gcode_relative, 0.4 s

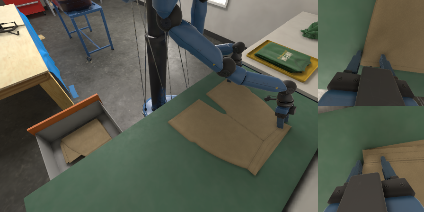R 774 -110 244, 44 -18 -88, -33 -94 3, 57. L 435 133 240, 21 -11 -97, -34 -94 3, 56. Base. Camera 396 -835 970, -32 52 -79, 86 51 -2

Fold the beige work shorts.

T1 G91 G1 X-2.5 Y-6.7 Z-0.2 A0.2 B-0.1 C0.1 S36.8
T2 G91 G1 X-3.0 Y-7.3 Z-0.1 A-0.2 B0.2 C0.1 S37.0
